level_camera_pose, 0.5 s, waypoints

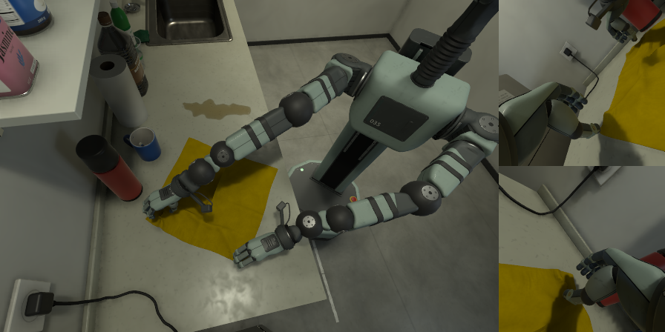R -209 706 230, -25 96 -11, -89 -27 -37, 40, tips 12 10 104, 17 63 106, 3 62 105, -10 63 102. L 34 702 114, -47 85 -22, 78 52 35, 40, tips 12 -10 104, 18 -63 106, 3 -62 105, -10 -63 102. Camera 755, 6 87 49, 100 -7 0
R448677307475596489411473463040t500500500i500500500m500500500r500500500 L508675278453585478578552535040t500500500i500500500m500500500r500500500

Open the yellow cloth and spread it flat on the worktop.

R448675308476596489411474463034t500506500r500499500 L509674279454586478579551535034t501494500r500499500
